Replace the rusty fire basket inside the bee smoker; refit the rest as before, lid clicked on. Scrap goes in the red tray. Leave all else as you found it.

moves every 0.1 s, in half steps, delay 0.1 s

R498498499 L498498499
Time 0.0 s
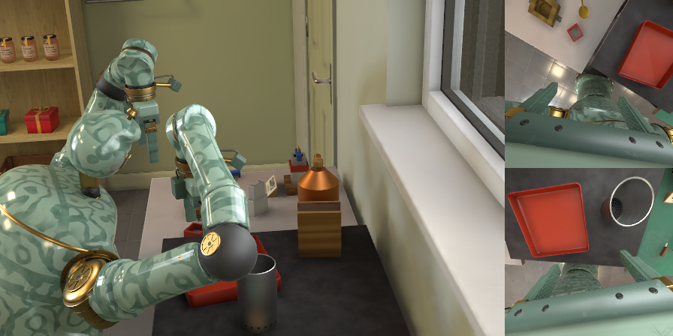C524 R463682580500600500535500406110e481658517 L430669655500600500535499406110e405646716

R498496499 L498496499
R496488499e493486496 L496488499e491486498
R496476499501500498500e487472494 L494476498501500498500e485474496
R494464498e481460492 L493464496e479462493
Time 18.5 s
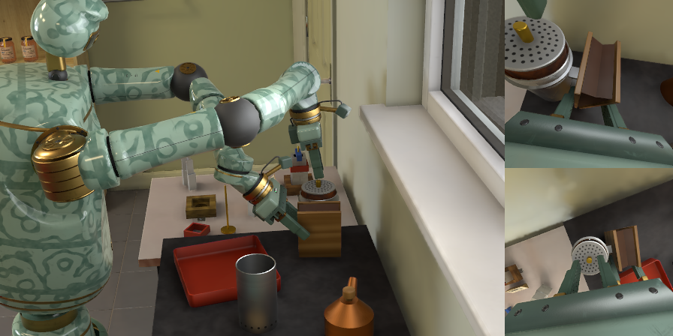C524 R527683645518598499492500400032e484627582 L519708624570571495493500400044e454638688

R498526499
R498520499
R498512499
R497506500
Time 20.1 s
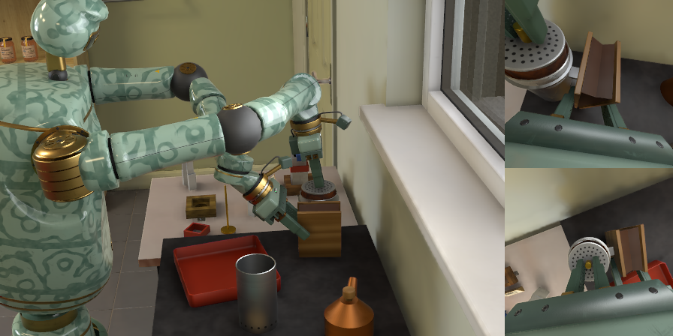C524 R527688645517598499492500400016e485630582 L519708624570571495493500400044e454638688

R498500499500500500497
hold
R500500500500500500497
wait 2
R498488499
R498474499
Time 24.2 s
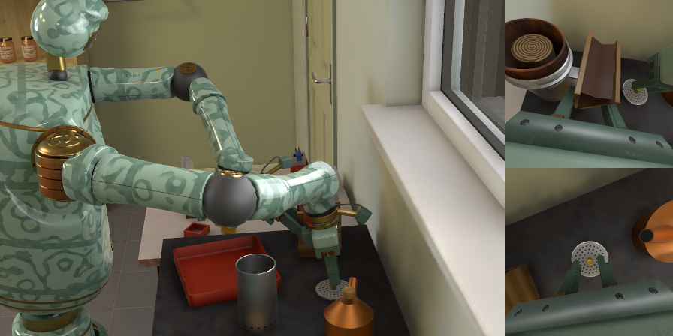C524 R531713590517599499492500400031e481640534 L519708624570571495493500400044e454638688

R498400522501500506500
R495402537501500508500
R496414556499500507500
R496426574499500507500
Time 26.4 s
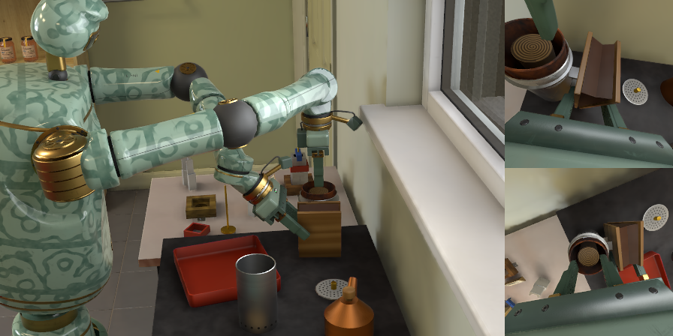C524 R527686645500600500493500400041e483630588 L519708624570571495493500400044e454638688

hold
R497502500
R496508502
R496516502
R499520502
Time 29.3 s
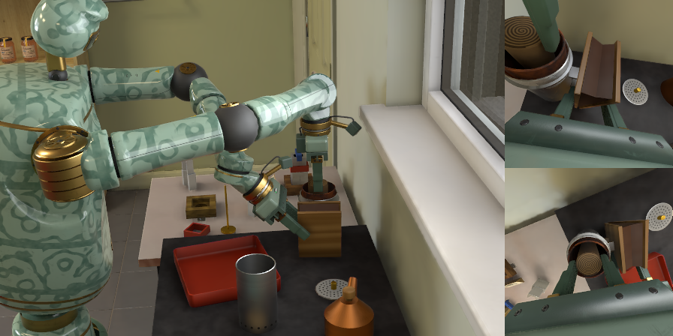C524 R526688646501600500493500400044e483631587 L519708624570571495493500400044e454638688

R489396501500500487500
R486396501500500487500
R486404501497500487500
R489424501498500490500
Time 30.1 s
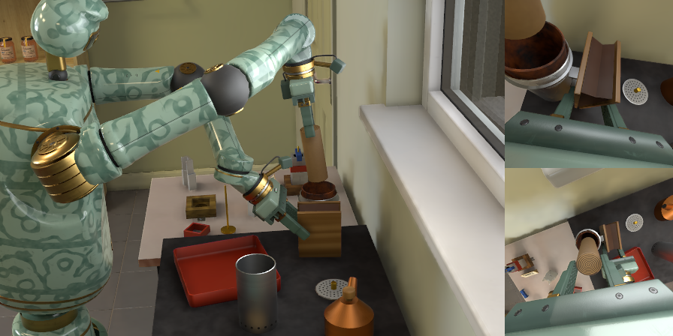C524 R522654643513599499493500400044e480610581 L519708624570571495493500400044e454638688

R494472412501500506500
R494484394
R492492390501500506500
R486496390
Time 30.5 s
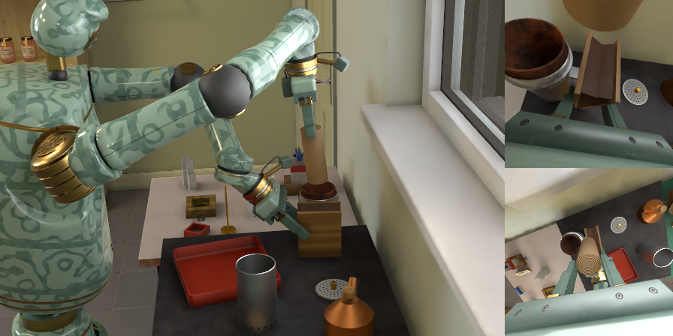C524 R521650623510599500493500400044e481606561 L519708624570571495493500400044e454638688

R481498391499502504500
R472498392499502507500
R463500394499500507500e476510400
R452500398501500506500
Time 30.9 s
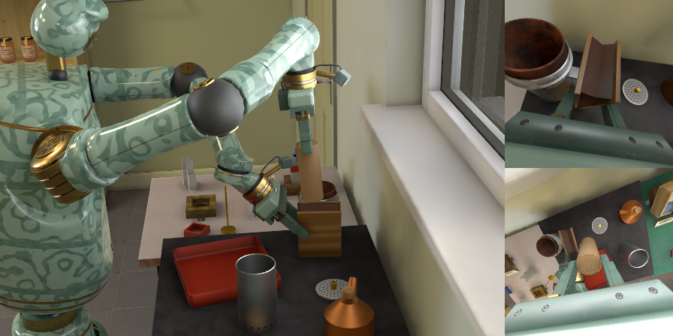C524 R518650604507600500492500400044e478606545 L519708624570571495493500400044e454638688

R443500402499500504500
R436498408499500504500
R430500414499500507500
R426504416499500507500
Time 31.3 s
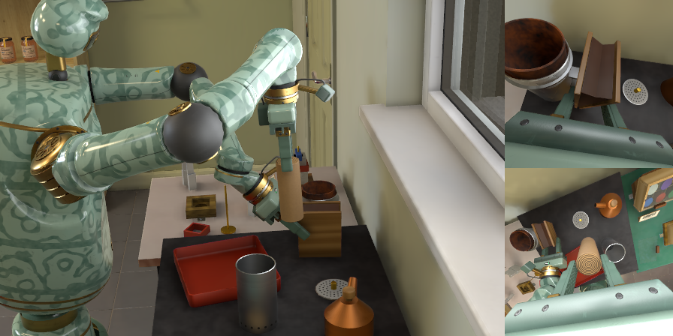C524 R504650582504600500493500400044e468610520 L519708624570571495493500400044e454638688

R429512419499500507500
R438524431
R449534448501500506500
R469534469
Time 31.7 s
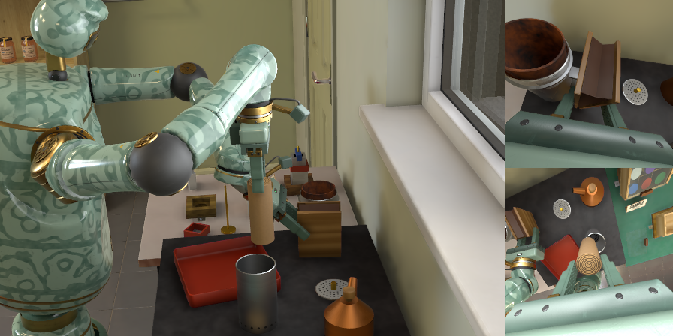C524 R493654568502600500493500400044e459615508 L519708624570571495493500400044e454638688

R486528486
R495514496499500502500
hold
hold
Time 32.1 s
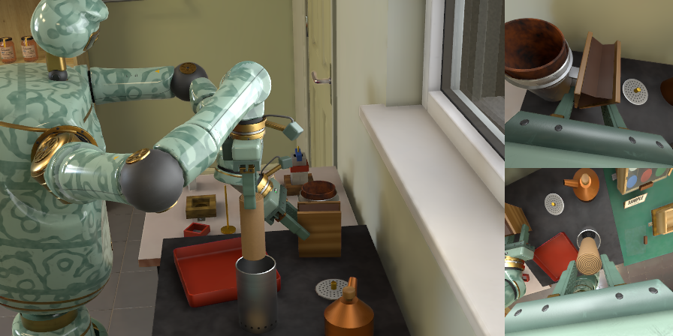C524 R490658565500600500493500400044e456619504 L519708624570571495493500400044e454638688

hold
hold
R499500502
hold
hold
R499498502
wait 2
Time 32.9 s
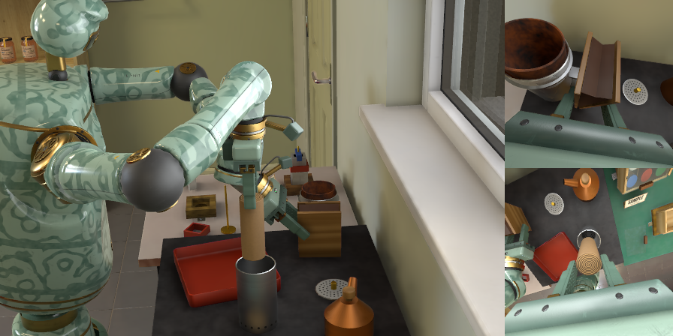C524 R490659566500600500493500400044e456619504 L519708624570571495493500400044e454638688

R500508500
R500522497
R498544499
R498564499
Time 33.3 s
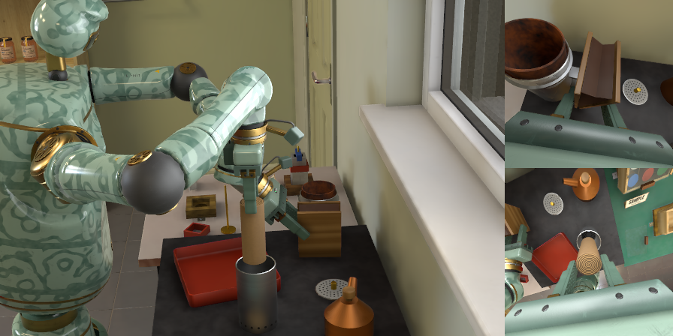C524 R490662566500600500492500400044e456620504 L519708624570571495493500400044e454638688

R497582500
R497592500
R497588500
R496574499
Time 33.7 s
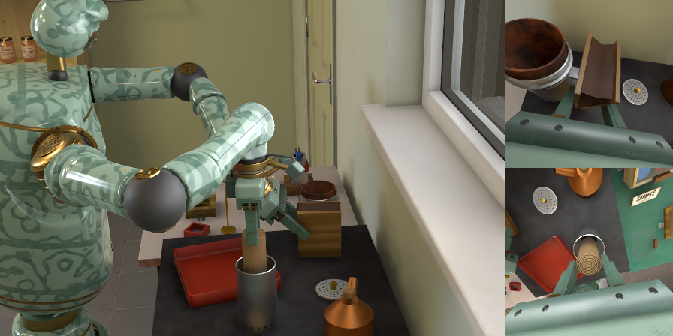C524 R490680566500600500492500400044e456626502 L519708624570571495493500400044e454638688

R496552499
R497532500
R499514502
hold
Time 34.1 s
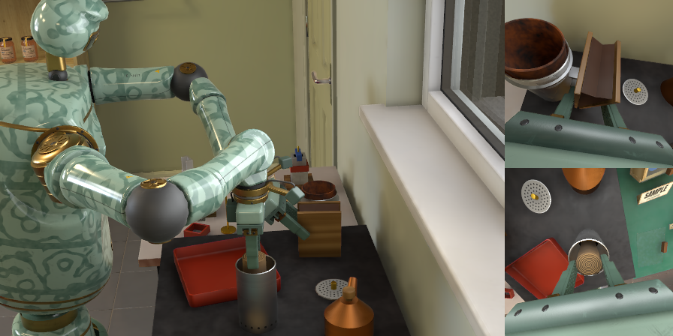C524 R490690565500600500492500400044e457631502 L519708624570571495493500400044e454638688

hold
hold
R501502498
R501508498
R501516498
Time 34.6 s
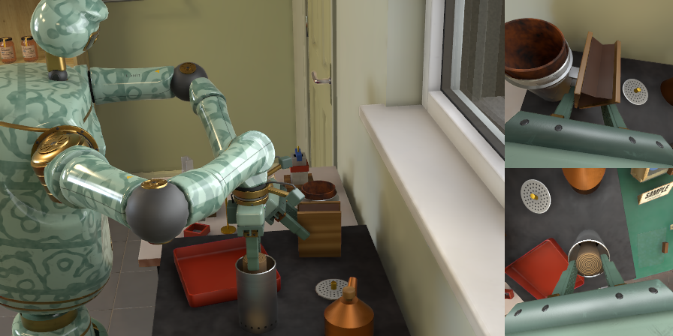C524 R491691565500600500492500400044e457631502 L519708624570571495493500400044e454638688

R498520499
R498518499
R497514500500500500507
R497508500
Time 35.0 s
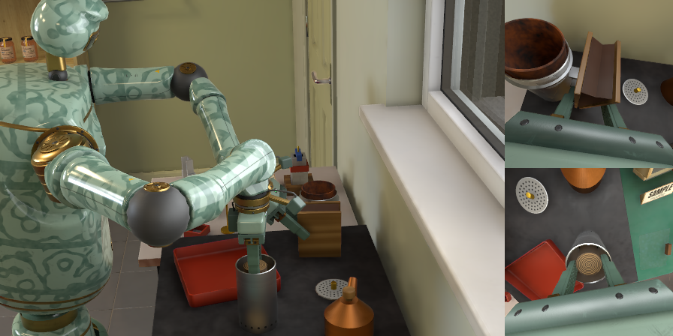C524 R491695565500600500492500400044e457632502 L519708624570571495493500400044e454638688

hold
hold
R500502500500500500497
hold
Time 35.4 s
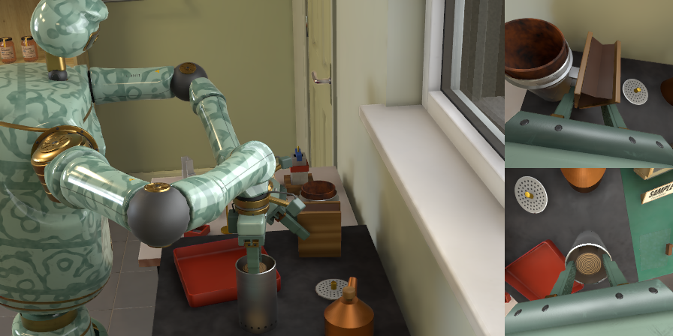C524 R491695565500600500492500400046e457632502 L519708624570571495493500400044e454638688

hold
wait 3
R498492499
R498482499
R499470502
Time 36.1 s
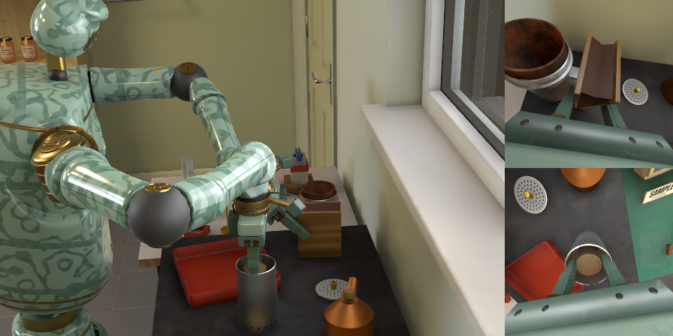C524 R491695565500600500492500400046e457632502 L519708624570571495493500400044e454638688

R499462502
R500466500
R500476500
hold
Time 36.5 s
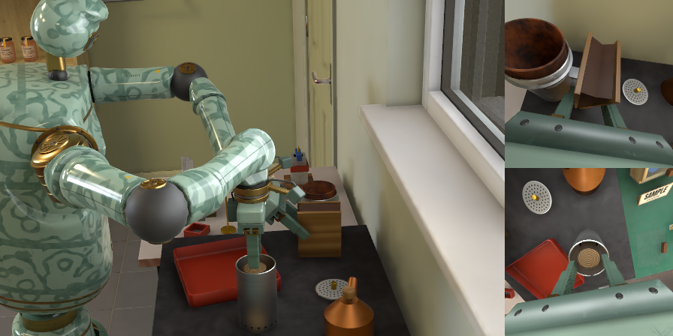C524 R491688565500600500492500400046e456630502 L519708624570571495493500400044e454638688

hold
R498498499
hold
R499496502
R503490505
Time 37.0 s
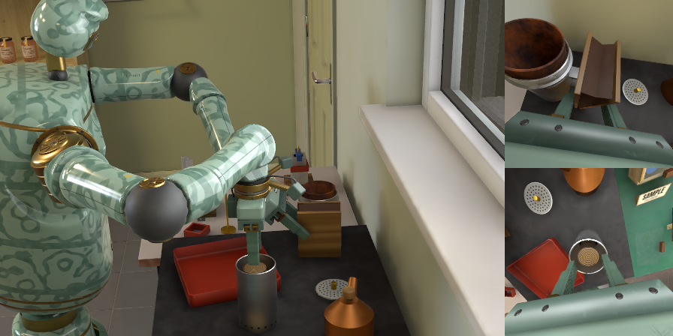C524 R491687565500600500492500400046e456630502 L519708624570571495493500400044e454638688

R511482512
R527478530500500497500
R546478551499500494506e547472547
R564484568499500494500
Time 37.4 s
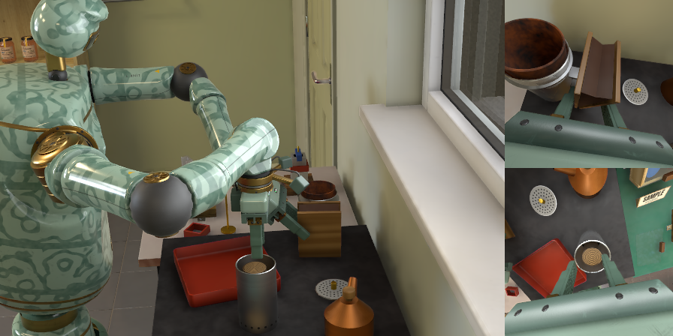C524 R493684568501600500492500400046e459628504 L519708624570571495493500400044e454638688

R573490578501500493505
R575496585501500493500
R573498588499500492505
R566498593499500492500
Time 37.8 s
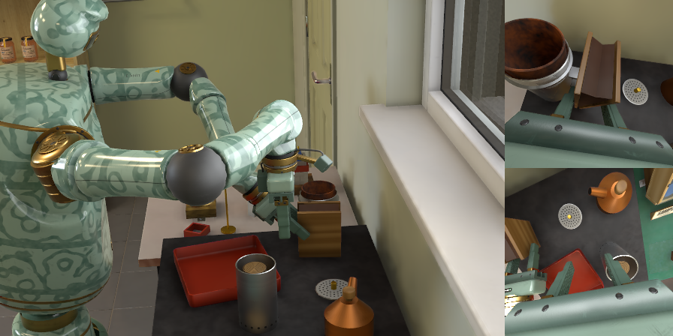C524 R508682584504600500492500400057e472624520 L519708624570571495493500400044e454638688

R559496598501500493505
R550496603501500493500
R542498607499498492505
R529498609499498492500
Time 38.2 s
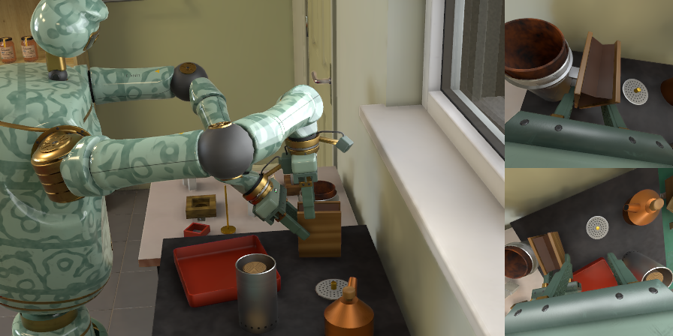C524 R520681604508600499492500400067e482623540 L519708624570571495493500400044e454638688

R521498613501500493505
R515498614502500491500
R511500613502500491506
R508508600501500493500
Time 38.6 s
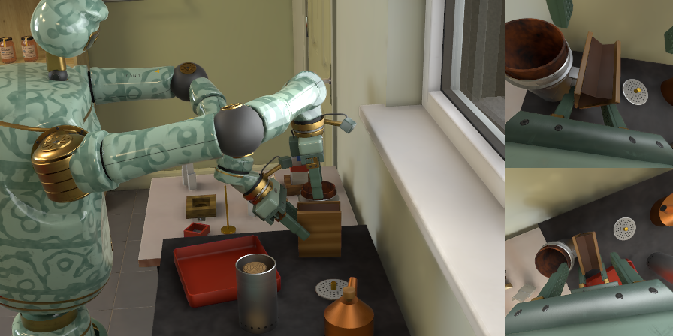C524 R526681630513599499493500400083e486623569 L519708624570571495493500400044e454638688

R508516584501500493506
R506520556
R503518528501500496500
R501512508
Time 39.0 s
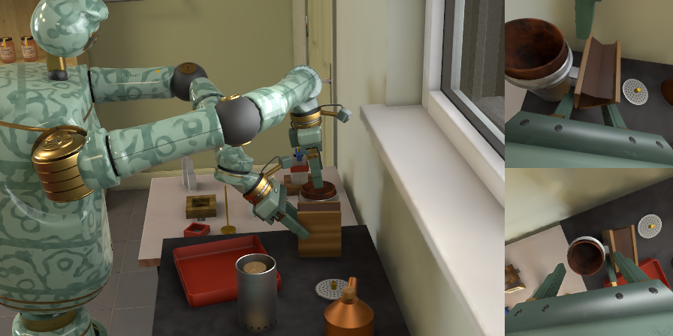C524 R527684644516599498492500400089e484626581 L519708624570571495493500400044e454638688

hold
hold
hold
R498504499
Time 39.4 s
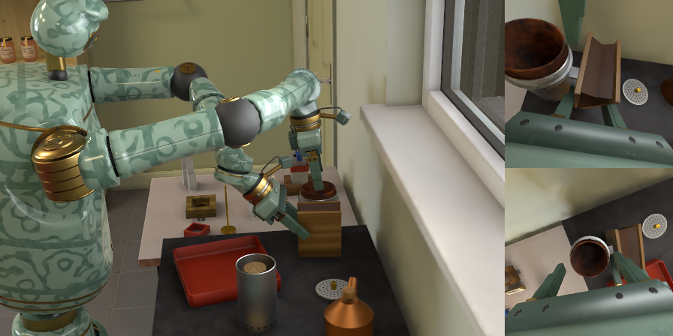C524 R527686646517599499492500400089e484627582 L519708624570571495493500400044e454638688

R498512499
R500522500
R500526500
R497522500
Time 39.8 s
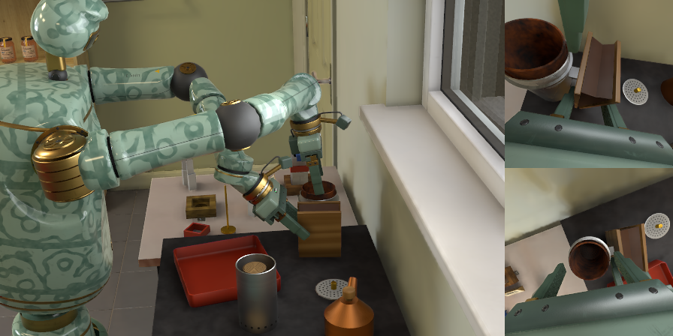C524 R527690646517599499492500400089e484629582 L519708624570571495493500400044e454638688

R497516500
R498508499
hold
hold
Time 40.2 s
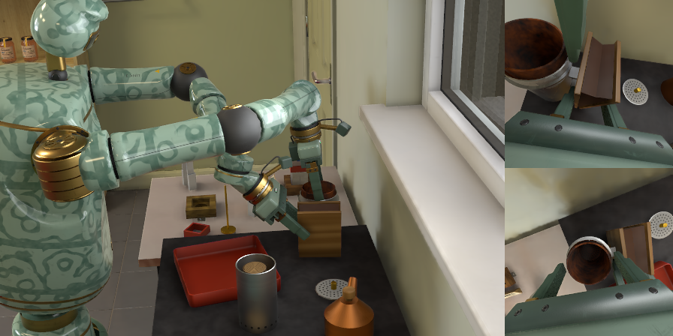C524 R527692645517599499492500400089e485631582 L519708624570571495493500400044e454638688

R499498502500500500460
R499498502500500500460
R498500499500500500460
R498500499500500500490
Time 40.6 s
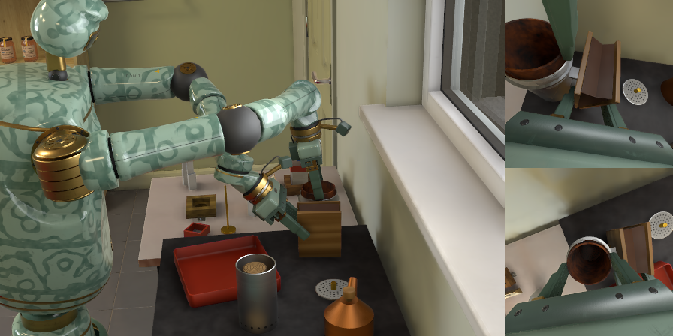C524 R527692646517599499492500400076e485630582 L519708624570571495493500400044e454638688

R498500499500500500490
R498500499500500500490
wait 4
R500490500 L498502499496500502500
R500478500 L498506499493500505500
R499456502
R497436500
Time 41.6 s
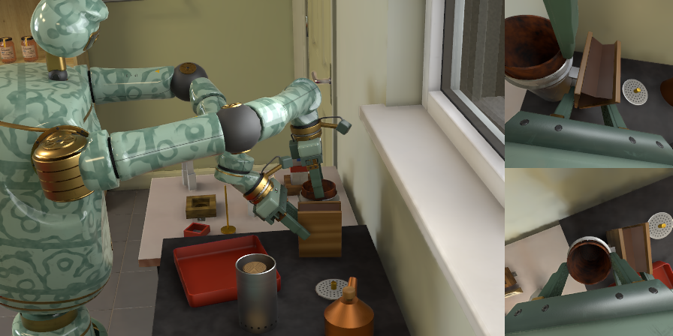C524 R527689645517599499492500400076e484629582 L519708624570571495493500400044e454638688

R500422500 L496506499492500504500
R500410500
R500406500
R497408500498500499500
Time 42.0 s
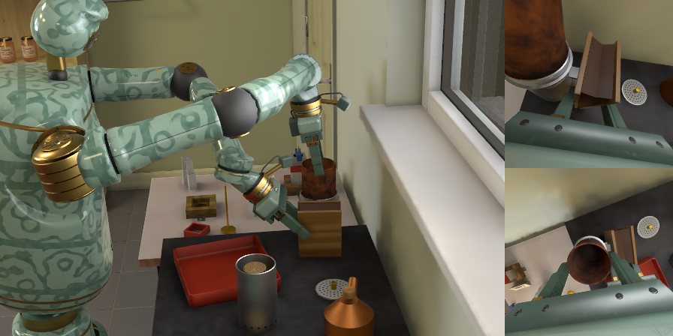C524 R527673646517599499492500400076e482619583 L519708624570571494493499400044e454638688

R498412499
R500420500
R500438500 L497508500499500502500
R500462500 L497508500502500501500
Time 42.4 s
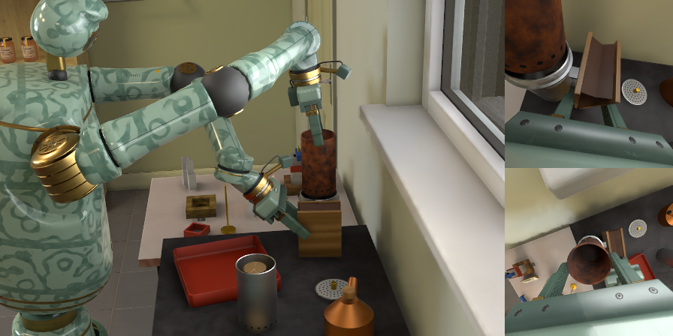C524 R527657646517599499493500400076e479611586 L519708624571571494492500400044e454639688

R500484500
R500494500
L499504502500500500500
hold
hold
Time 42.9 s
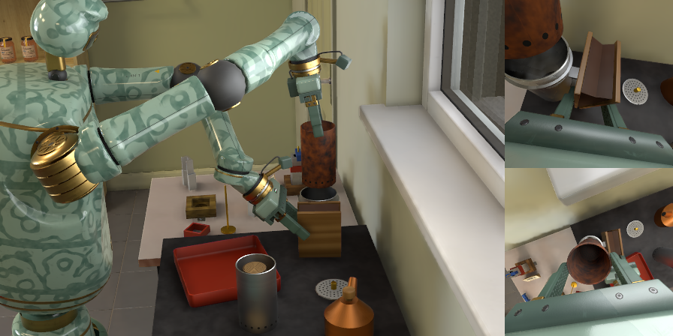C524 R527655646517599499493500400076e478610586 L519708624571571495492500400044e454638688

L500504500500500500517
hold
hold
hold
hold
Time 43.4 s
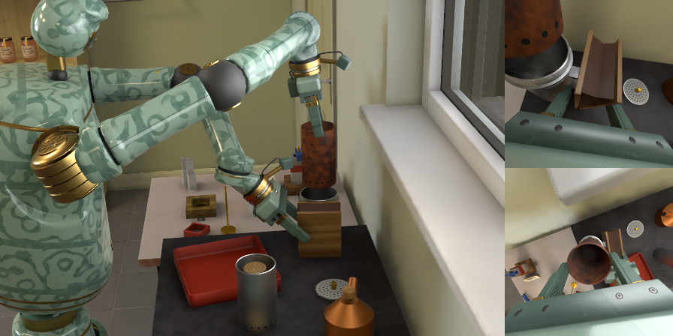C524 R527655646517599499493500400076e478610586 L519709624570571495492500400061e454639688

L497500500
L497498500
L492492501
L483484502
L470470502
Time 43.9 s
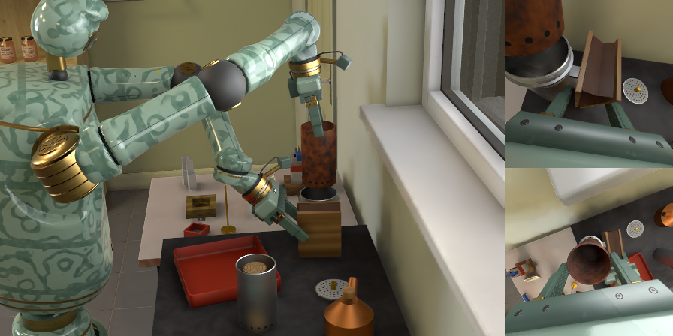C524 R527655646517599499493500400076e478610586 L518708624570571495492500400061e454638688

L459458503
L458456504
L460458508
L464462525500502500500
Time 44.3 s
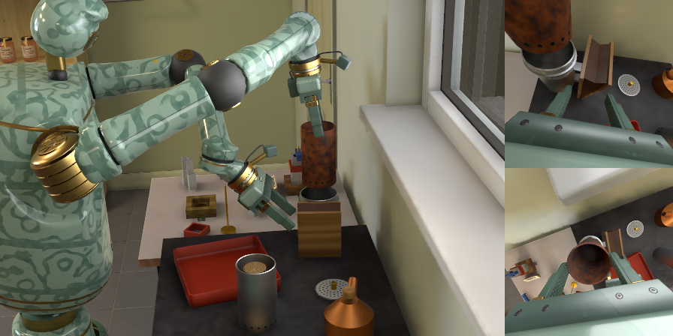C524 R527655646517599499493500400076e478610586 L509699625571571494492500400061e453629692

L468464546500504500500
R496488499 L470464568499506502500
R491478495 L471464582499508502500
R473470486 L474464592502508501500e455478603
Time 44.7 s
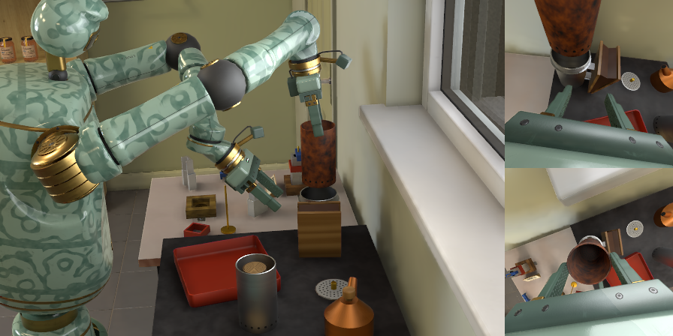C524 R527654645517599499493500400076e478610586 L504692636570571491489499401061e450624702

R453478475 L477466595502508501500e446478601
R432488460 L477468595500508500500e438480594
R414496450e508488411 L478468593500506500500e431482591
R407504447 L481472583500506500500e434490578
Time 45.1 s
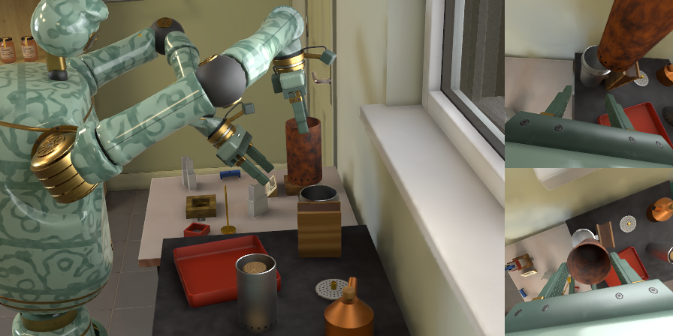C524 R514650638518598499493500400076e479604571 L499685658570571487482500402061e435618727

R405512445500500503500 L483478569500506500500e442492558
R405516445 L489484548
R405518445 L492490529
R407524447 L497494513
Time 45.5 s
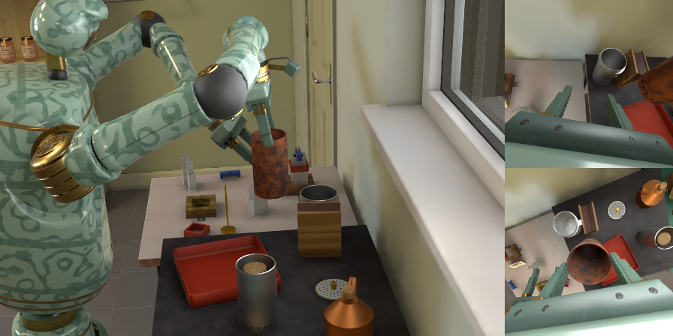C524 R498653628518598499493500400076e480604559 L496681668569570485479500402061e427617736

R408532448
R414546453
R423560458
R440578466500500503500
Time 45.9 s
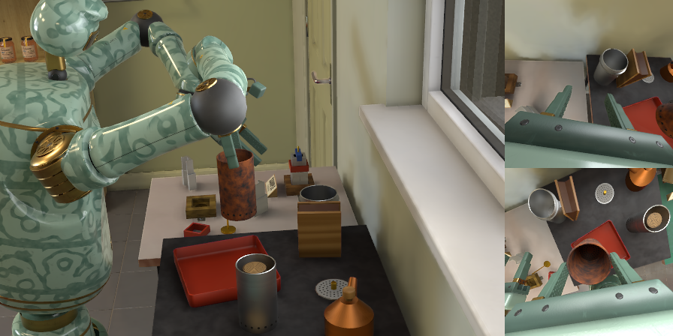C524 R480661618518598499492500400076e479607548 L496681669569571485479500402061e425616737

R456592474
R473596486
R487594494
R493580499
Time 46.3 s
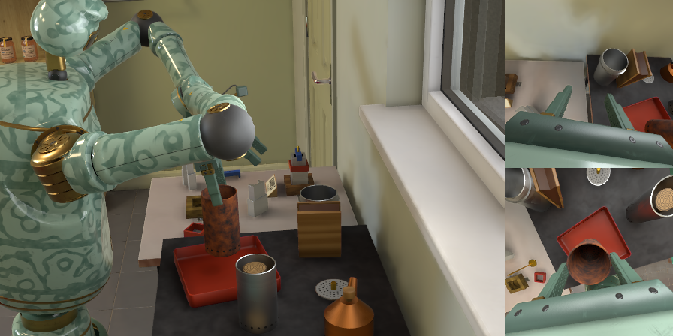C524 R473680614518598499492500400076e482617545 L496681669569571485480500402061e425616737

R496564499
R498542499
R498526499
R498512499
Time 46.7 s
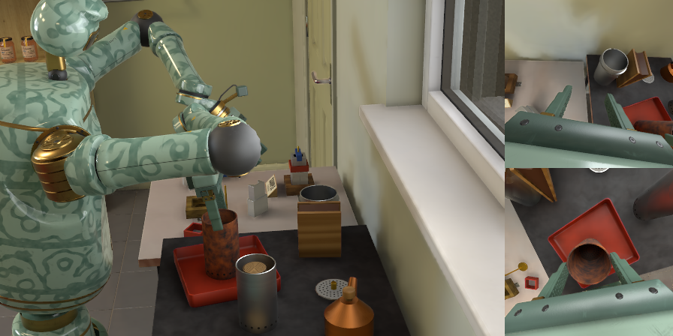C524 R473692614518598499492500400076e484625546 L496681669569571485480500402061e426616737

hold
hold
hold
R501510498500500503513 L500498500
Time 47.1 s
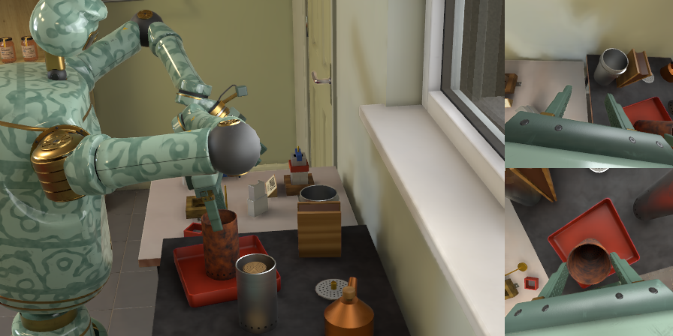C524 R472692614518598498492500400076e484625547 L496681669569571485480500402061e426617737

hold
hold
hold
R497496500
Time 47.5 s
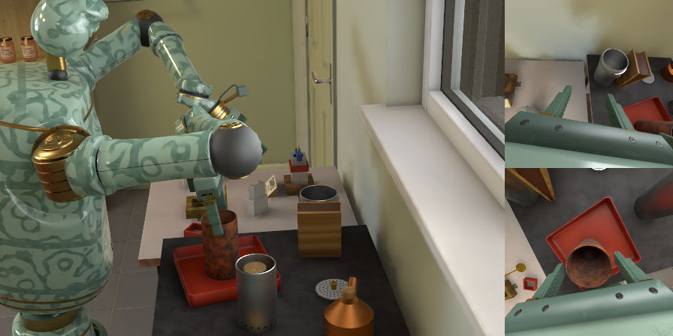C524 R473694614517599498492500400089e484626547 L496681669569571485480500402061e425616737

R497488500
R500474500
R501454498
R502442494
